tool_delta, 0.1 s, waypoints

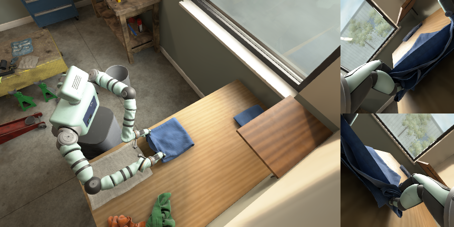R -24 1274 353, 30 94 18, 79 -35 50, 4, tips 13 26 105, 18 43 106, 3 43 106. L -126 1274 516, 29 94 18, -79 35 -50, 0, tips 14 -30 104, 18 -43 106, 4 -42 105. Base. Camera 1342, 2 88 48, 100 -3 0

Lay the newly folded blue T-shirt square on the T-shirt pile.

R500524481500500500496t506543473i496470480m502482489 L499477481500500500499t505459473i496531480m501514491 B500500500
